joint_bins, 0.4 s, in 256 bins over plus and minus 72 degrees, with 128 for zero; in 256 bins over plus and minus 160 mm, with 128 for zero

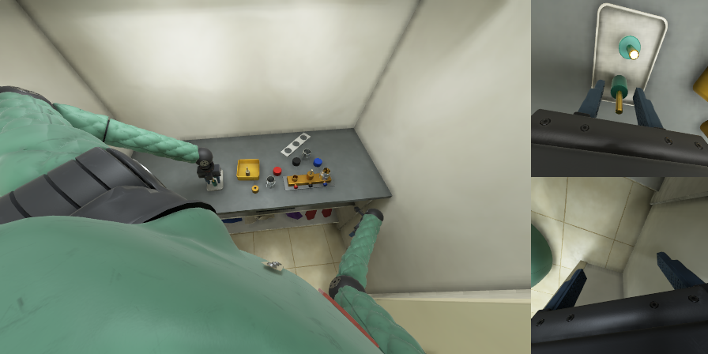R joints 18 -8 15 56 -12 -71 -80, 732 -232 577, 0 0 -100, 95 -30 0, 110. L joints -3 84 -46 113 59 -49 79, 404 588 843, 0 0 -100, 65 -76 0, 45. Torso joints 930. Base. Head 34 55. Camera 120 48 1678, 47 31 -83, 56 -83 0

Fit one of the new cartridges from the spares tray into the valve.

128 128 128 128 128 128 128 255 128 128 128 128 128 128 128 105 128 128 128 128 128 128
